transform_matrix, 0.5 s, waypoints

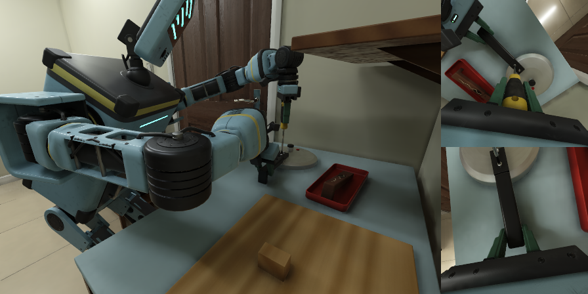R 538 63 41, 20 42 -88, 90 -44 0, 32. L 600 186 197, 1 1 -100, -12 99 1, 33. Base. Camera 530 -571 349, -22 92 -33, 98 22 -3
right matrix: 0.385 0.900 0.204 0.538 0.794 -0.436 0.424 0.063 0.471 -0.001 -0.882 0.041; gripper: 0.032
left matrix: -0.993 -0.117 0.007 0.600 -0.117 0.993 0.010 0.186 -0.008 0.010 -1.000 0.197; gripper: 0.033
base: 0.000 0.000 0.000

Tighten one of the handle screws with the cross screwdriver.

right matrix: 0.385 0.900 0.205 0.538 0.793 -0.436 0.424 0.063 0.471 -0.001 -0.882 0.041; gripper: 0.000
left matrix: -0.378 -0.926 -0.003 0.600 -0.926 0.377 0.018 0.185 -0.015 0.009 -1.000 0.201; gripper: 0.000
base: 0.000 0.000 0.001
